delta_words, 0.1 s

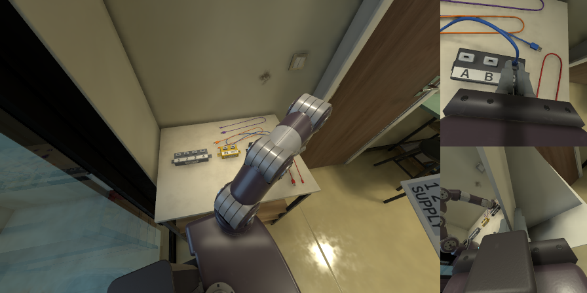R 585 399 -143, 10 22 97, 85 49 -20, 7. L 288 673 561, -13 69 71, 98 0 18, 10. Base. Head 70 52. Camera 735, 0 79 62, 100 0 0

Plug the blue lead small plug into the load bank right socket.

R right 1 up 1 away 1 tipaway 1 close 7 L down 8 away 1 tipnear 1 close 10 B500500500 E500500
